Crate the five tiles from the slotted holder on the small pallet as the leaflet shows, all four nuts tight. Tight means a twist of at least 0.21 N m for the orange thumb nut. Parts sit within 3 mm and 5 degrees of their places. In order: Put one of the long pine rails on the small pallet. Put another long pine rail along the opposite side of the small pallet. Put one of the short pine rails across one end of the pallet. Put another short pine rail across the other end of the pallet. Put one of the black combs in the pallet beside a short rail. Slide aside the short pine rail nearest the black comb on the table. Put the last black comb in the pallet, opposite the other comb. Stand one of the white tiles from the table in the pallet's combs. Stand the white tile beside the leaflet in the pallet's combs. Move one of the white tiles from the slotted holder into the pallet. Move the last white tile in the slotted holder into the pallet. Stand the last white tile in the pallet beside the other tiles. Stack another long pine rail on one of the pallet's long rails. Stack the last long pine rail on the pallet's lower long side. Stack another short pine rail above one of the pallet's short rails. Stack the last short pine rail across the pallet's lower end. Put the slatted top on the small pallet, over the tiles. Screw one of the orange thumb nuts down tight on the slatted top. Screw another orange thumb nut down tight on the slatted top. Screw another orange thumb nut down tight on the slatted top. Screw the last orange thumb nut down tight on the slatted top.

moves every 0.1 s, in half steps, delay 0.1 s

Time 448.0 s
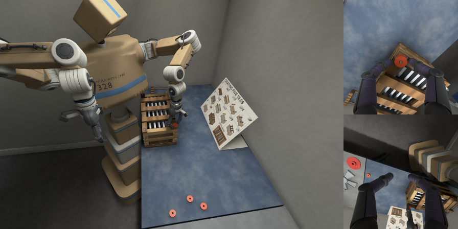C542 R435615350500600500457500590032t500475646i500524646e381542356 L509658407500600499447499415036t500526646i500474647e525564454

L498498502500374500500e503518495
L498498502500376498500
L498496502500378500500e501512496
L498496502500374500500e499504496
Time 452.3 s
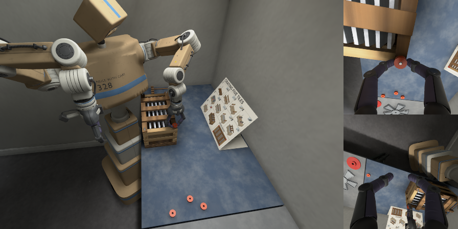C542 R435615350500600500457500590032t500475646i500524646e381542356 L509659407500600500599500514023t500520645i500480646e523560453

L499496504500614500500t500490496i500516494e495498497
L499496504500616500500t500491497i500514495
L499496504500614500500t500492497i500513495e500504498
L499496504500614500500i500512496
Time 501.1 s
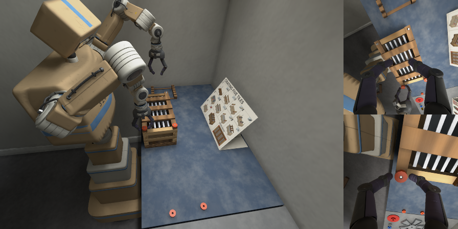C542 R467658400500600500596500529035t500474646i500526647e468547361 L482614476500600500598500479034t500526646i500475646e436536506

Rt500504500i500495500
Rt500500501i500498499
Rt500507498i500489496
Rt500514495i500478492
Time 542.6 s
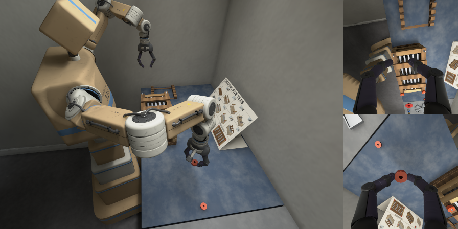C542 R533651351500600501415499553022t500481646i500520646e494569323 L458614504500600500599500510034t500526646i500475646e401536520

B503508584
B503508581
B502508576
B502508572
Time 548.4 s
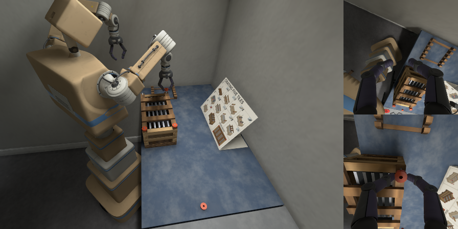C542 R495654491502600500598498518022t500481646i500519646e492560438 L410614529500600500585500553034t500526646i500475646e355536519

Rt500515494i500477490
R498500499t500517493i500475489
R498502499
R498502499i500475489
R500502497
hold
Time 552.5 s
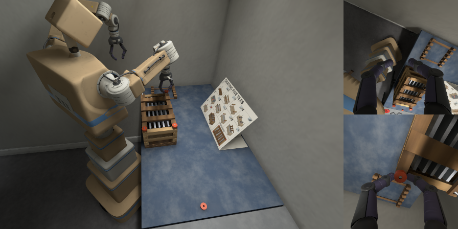C542 R495658491502600501404502473023t500479646i500519646e498571439 L410614529500600500585500553034t500526646i500475646e355536519

R498496496502612501500t500505498e492498506
R498498496503612500500e495504506
R498498496503612500500t500503499i500496499e496504505
R498498496502610501500e495498503
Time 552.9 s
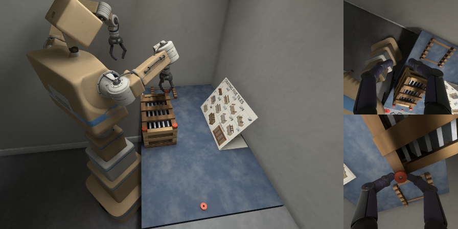C542 R495658491502600500413502549023t500480646i500520647e497571439 L410614529500600500585500553034t500526646i500475646e355536519

R498496496502614501500t500504499i500495498
R500496497503612500500e496504505
R500498497503612500500i500494498e497504503
R498498496503612500500e496502505
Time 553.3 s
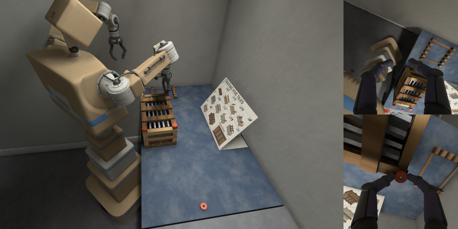C542 R495658491502600500474500597024t500480646i500521647e497571439 L410614529500600500585500553034t500526646i500475646e355536519

R498498496503612500500t500505499i500491498e496502505
R501498496503610500500t500505498
R501496496502586501500e497506503
R500498494502548501500t500503499i500493498
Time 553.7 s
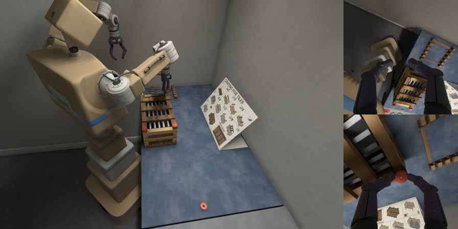C542 R495658491502600500550499587023t500480646i500521647e497571439 L410614529500600500585500553034t500526646i500475646e355536519

Ri500494498
Rt500502499
Ri500495498
Rt500501500i500497499
Rt500500501i500499500
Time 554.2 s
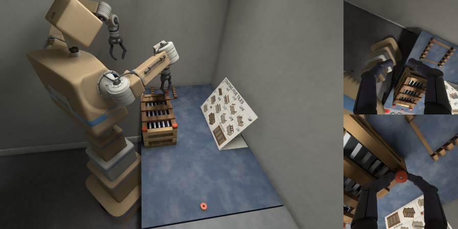C542 R495658491502600500560499580025t500480646i500522647e497571439 L410614529500600500585500553034t500526646i500475646e355536519

Rt500498500i500502500
Rt500497500i500503500
hold
hold
R498496499500474500500t500496500i500503500
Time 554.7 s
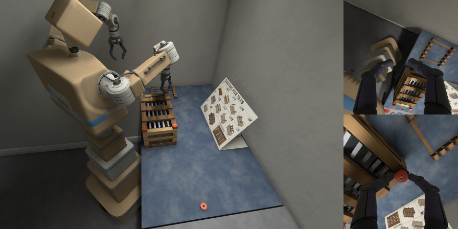C542 R495658491502600500559499580030t500477646i500524647e497571439 L410614529500600500585500553034t500526646i500475646e355536519

R500492497499426502500i500502500
R500490497497390503500
R500492497499378502500
R500496497499378502500e485476503
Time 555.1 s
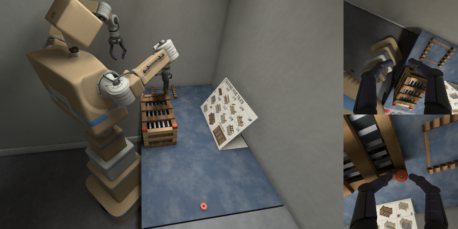C542 R495657491501600500499500600036t500473646i500526647e496568439 L410614529500600500585500553034t500526646i500475646e355536519

R500498497500374500500
R500496497500374500500e492492503
R497496497500376500500
R498498496500378500500e500506503
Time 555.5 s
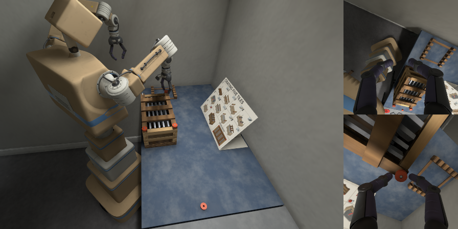C542 R495657491500600500422500562036t500473646i500526647e494565439 L410614529500600500585500553034t500526646i500475646e355536519

R498498496500376500500e500508503
R500498497500376500500e500508503
R500498497500376500500e496504505
R500496497500374500500e496502505
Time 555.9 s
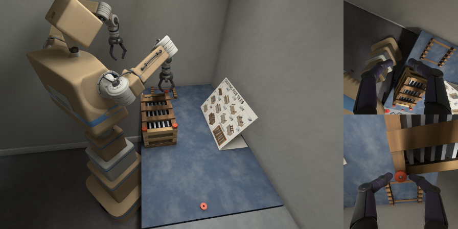C542 R496657491500600500402500479036t500473646i500526647e495565439 L410614529500600500585500553034t500526646i500475646e355536519

R498498496500376500500e496502505
R498496496500374500500e496504505
R498498496500376500500e497504503
R500498497500376500500e496504505
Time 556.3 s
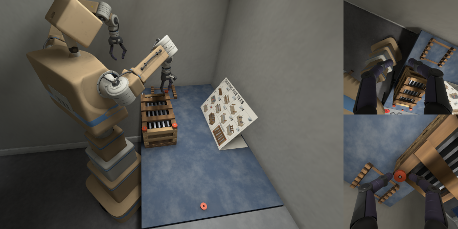C542 R495657491500600500453500412036t500473646i500526647e495565439 L410614529500600500585500553034t500526646i500475646e355536519

R500498497500374500500e496502505
R500498497500376500500e496504505
R498496499500376500500e497506503
R497498497500374500500e497506503
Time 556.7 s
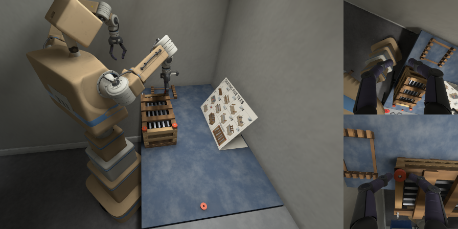C542 R496657491500600500538500408036t500473646i500526647e495565439 L410614529500600500585500553034t500526646i500475646e355536519

R498498496500374500500e497502503
R500498497502376501500e497502503
R500496497502376501500e497502503
R500500497500376500500
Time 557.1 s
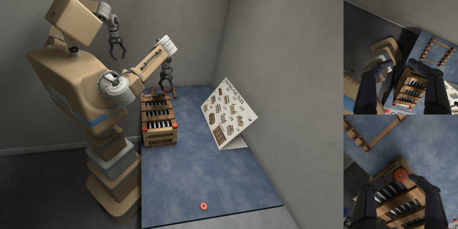C542 R495657491500600500596500471036t500473646i500526647e495565439 L410614529500600500585500553034t500526646i500475646e355536519

R500502497501376498500
R498504496500400500500
R497502497500450500500
R498500496500484500500
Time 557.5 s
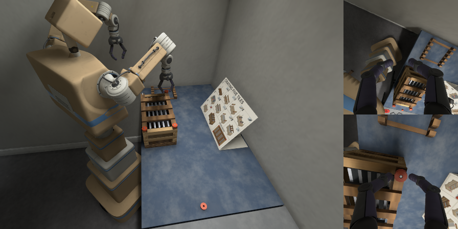C542 R495658491500600500593500536036t500473646i500526647e492562439 L410614529500600500585500553034t500526646i500475646e355536519

R500500497
hold
hold
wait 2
Rt500505500i500494500
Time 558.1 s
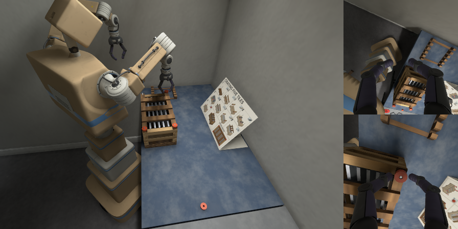C542 R496658491500600500593500537036t500473646i500526647e492562439 L410614529500600500585500553034t500526646i500475646e355536519

hold
Rt500505500i500494500
Rt500504499i500494498
Rt500508497i500487495
Rt500510496i500484494
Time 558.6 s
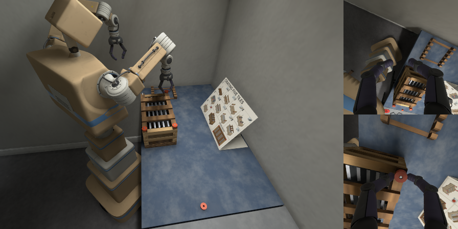C542 R496658491500600500593500537024t500479646i500520646e492562439 L410614529500600500585500553034t500526646i500475646e355536519

R498496499500524500500t500509497i500486495
R498496499500568500500t500510497i500485495
R497496497501602498500
R498496499501614498500
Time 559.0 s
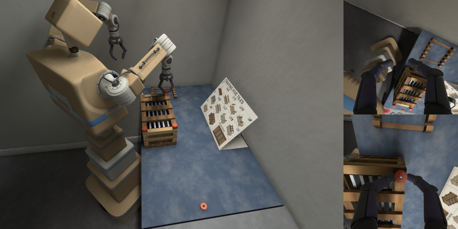C542 R495658491500600500600500498023t500480646i500520646e494565439 L410614529500600500585500553034t500526646i500475646e355536519

R500496497501616498500t500509497
R500496497500618500500t500508497i500487495
R500496497501618498500i500488496
R500496497501614498500t500507498i500489497
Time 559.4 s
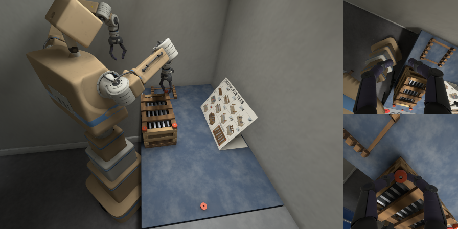C542 R495658491500600500566500425023t500480646i500519646e496569439 L410614529500600500585500553034t500526646i500475646e355536519

R500496497501616498500i500490497
R500496497500614500500e495506506
R500496497500614500500t500506498i500491497
R498496496500616500500t500505498i500492497e493498505
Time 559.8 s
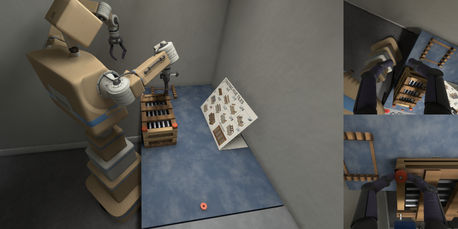C542 R495658491501600500492500400023t500479646i500520647e497571439 L410614529500600500585500553034t500526646i500475646e355536519

R498498496500618500500t500504498i500493497
R498496496501614498500t500504499i500494498e492498506
R498496496501614498500t500505499i500493498e493496505
R500496494500616500500t500508497i500488496e493496505
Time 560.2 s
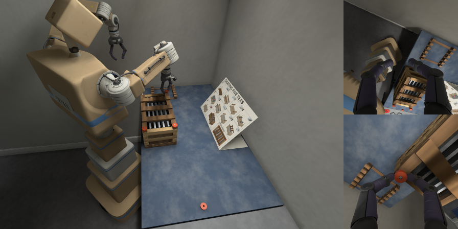C542 R495658491501600500421501438024t500479646i500520646e497571439 L410614529500600500585500553034t500526646i500475646e355536519

R498496496500616500500t500509497i500487496e496504505
R500496497500616500500i500488496e495506506
R498496496500614500500t500508498e496506505
R498496496500616500500t500507498i500490497e493500505
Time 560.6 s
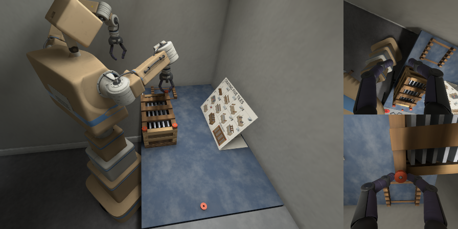C542 R496658491500600499401501515023t500480646i500519647e497571440 L410614529500600500585500553034t500526646i500475646e355536519

R498496496500614500500t500506498i500491497
R498496496500616500500t500505498i500492497e497504503
R498496496500614500500i500493498e496498502
R498496496501614498500t500504499i500494498
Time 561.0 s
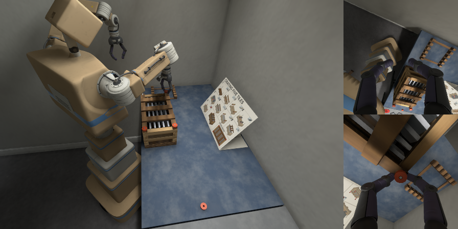C542 R496658491500600499443501582023t500480646i500520647e496571440 L410614529500600500585500553034t500526646i500475646e355536519

R498496496501616498500i500493498e497502503
R498496496500616500500e495496503
R498496496500616500500
R498496496500616500500e497504503
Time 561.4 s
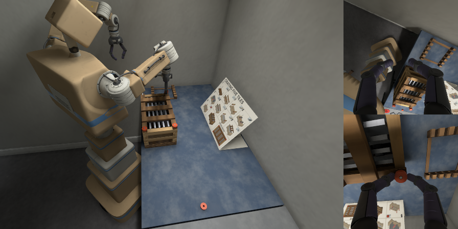C542 R495658491500600499521501598024t500480646i500520647e497571440 L410614529500600500585500553034t500526646i500475646e355536519

R498498496501592498500t500503499i500494498
R498496496501546498500i500495498
R498496496500516500500t500502499
Ri500496498
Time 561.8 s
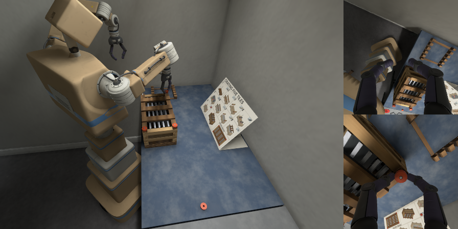C542 R495658491500600499559500581024t500480646i500521647e497572439 L410614529500600500585500553034t500526646i500475646e355536519

Rt500503499i500494498
Rt500505498i500490497
Rt500503499i500495499
Rt500499500i500501500
Rt500497500i500503500
Rt500497500
hold
R500498497
R500496497502474501500t500497500i500503500
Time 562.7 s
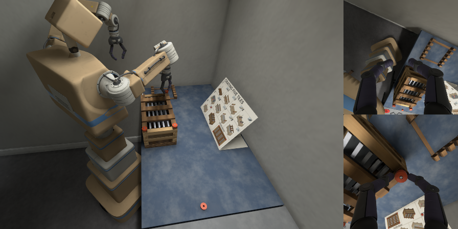C542 R495658491500600499559501581030t500477646i500523647e497572440 L410614529500600500585500553034t500526646i500475646e355536519

R500492497503426500500
R500490497503390500500
R500494497500378500500e486474501
R497496497500376500500
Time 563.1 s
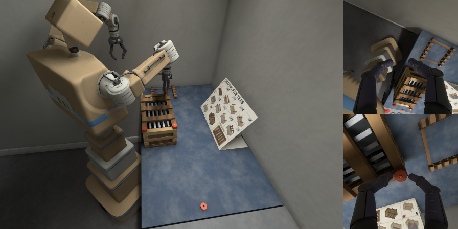C542 R496657491500600500508500600035t500474646i500526647e496568439 L410614529500600500585500553034t500526646i500475646e355536519

R497496497500376500500
R498498496500378500500e493498505
R500498497500376500500
R500498497500376500500e497504503
